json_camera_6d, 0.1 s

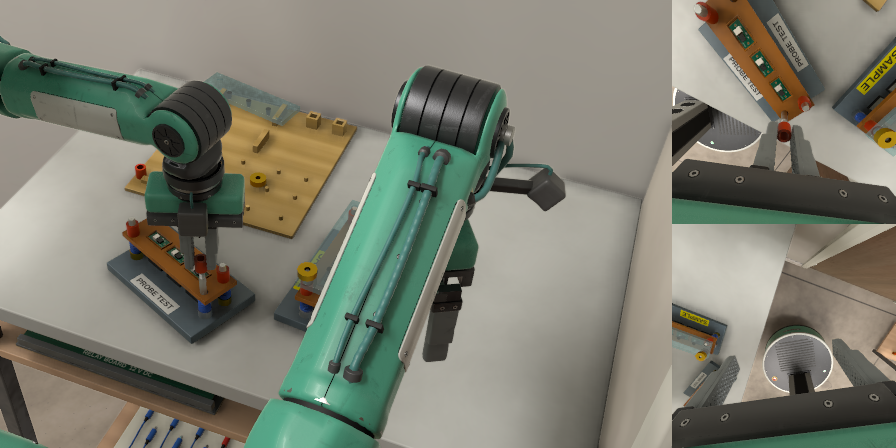R 79 71 836, -5 73 68, 15 68 -72, 110. L -169 42 1111, -5 74 67, 100 3 4, 16. Base. Camera 917, 5 -73 -68
{"right": {"position": [0.079, 0.071, 0.836], "rotation": [0.987, -0.071, 0.146, 0.155, 0.676, -0.720], "gripper": 0.110}, "left": {"position": [-0.169, 0.042, 1.111], "rotation": [-0.013, -0.675, 0.738, 0.999, 0.026, 0.042], "gripper": 0.016}, "base": [0.000, 0.000, 0.000]}

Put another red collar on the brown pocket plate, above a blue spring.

{"right": {"position": [0.079, 0.070, 0.836], "rotation": [0.987, -0.071, 0.145, 0.155, 0.676, -0.720], "gripper": 0.110}, "left": {"position": [-0.170, 0.048, 1.117], "rotation": [-0.013, -0.679, 0.734, 0.999, 0.021, 0.036], "gripper": 0.011}, "base": [0.000, 0.000, 0.000]}
